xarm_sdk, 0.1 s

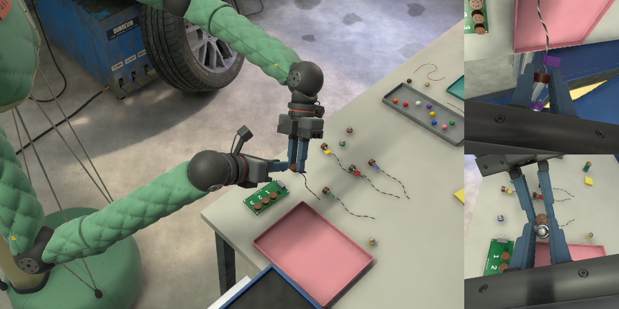R 739 -363 209, 81 34 -47, 55 -71 44, 17. L 788 -343 176, -19 -62 -76, 53 -72 45, 19. Camera 540 -1119 1141, 8 65 -75, 99 -14 -2
right.set_servo_cartesian([739.2, -362.5, 209.4, 137.1, -50.1, 73.3])
right.set_gripper_position(131)
left.set_servo_cartesian([787.8, -342.8, 175.5, 149.2, 27.7, 20.7])
left.set_gripper_position(147)

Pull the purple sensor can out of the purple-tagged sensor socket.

right.set_servo_cartesian([735.2, -364.6, 211.0, 136.9, -50.1, 73.4])
right.set_gripper_position(0)
left.set_servo_cartesian([791.5, -340.2, 175.5, 148.9, 27.2, 20.0])
left.set_gripper_position(0)
